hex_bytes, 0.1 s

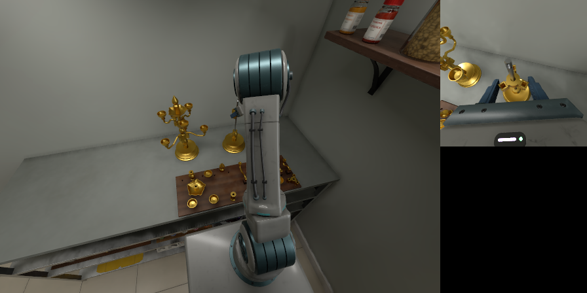R 94 528 705, -38 75 54, 83 1 56, 61. Base. Camera 783, 0 75 66, 100 0 0

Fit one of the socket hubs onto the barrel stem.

7468018D7800800800887800800800
